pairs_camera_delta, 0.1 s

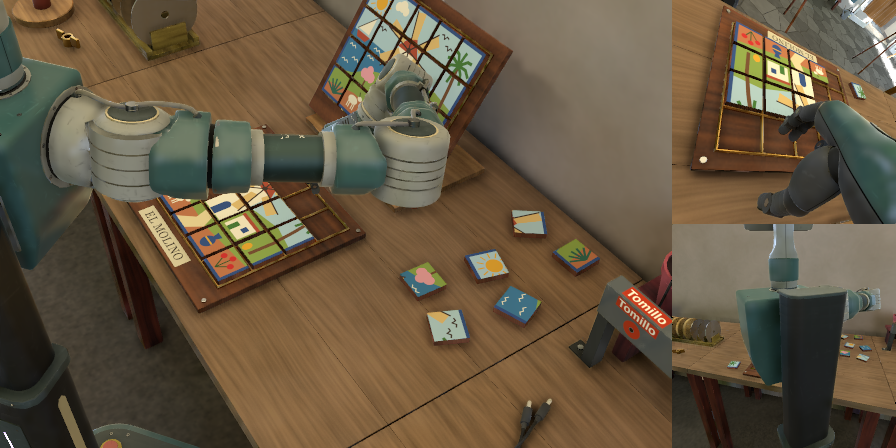R 6 -74 1427, -1 71 71, -99 8 -10, 71, tips 15 4 125, 24 90 126, 6 90 125, -10 40 66, -22 39 60. Base. Camera 1848, 1 -71 -71

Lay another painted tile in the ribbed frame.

position x=+44 y=+21 z=-20 rotation rx=-0.1 ry=+15.3 rz=+15.5 grip=+1 thumb thumb_x=+0 thumb_y=+0 thumb_z=+0 index index_x=+0 index_y=+0 index_z=+0 middle middle_x=+0 middle_y=+0 middle_z=+0 ring ring_x=+0 ring_y=+0 ring_z=+0 little little_x=+1 little_y=+1 little_z=-1 | base forward=+0 left=+0 turn_left=+0.0
